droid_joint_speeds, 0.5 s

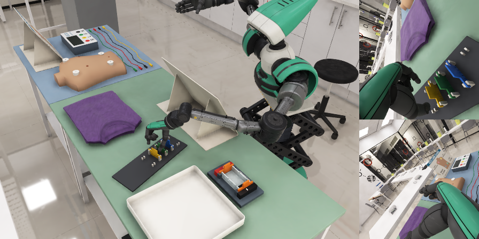R joints 32 111 28 133 76 -53 142, 478 -196 451, 70 67 -24, 69 -72 2, 96, tips 15 -12 123, 21 106 124, 4 106 125, -13 107 122, -28 104 102. L joints 90 53 -68 75 80 -55 -37, 704 319 76, 30 26 -92, -66 75 -1, 30, tips 15 -16 125, 16 -78 126, 6 -43 74, -10 -40 66, -21 -39 59. Torso joints 162. Base. Camera 765 1298 987, -13 -77 -62, -99 16 1

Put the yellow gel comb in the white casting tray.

[0.00, 0.00, 0.00, 0.00, 0.00, 0.00, 0.00, 0.00, 0.000, 0.000, 0.000, 0.000, 0.000, 0.000, 0.000, 0.000, 0.000, 0.000, 0.000, 0.000, 0.000, 0.000, 0.000, -0.08, 0.01, -0.01, 0.02, -0.04, 0.08, 0.01, 0.79, -0.002, -0.013, 0.000, -0.002, 0.017, 0.000, 0.000, 0.000, 0.000, 0.000, 0.000, 0.000, 0.000, 0.000, 0.000, 0.000, 0.000, 0.000, 0.000]
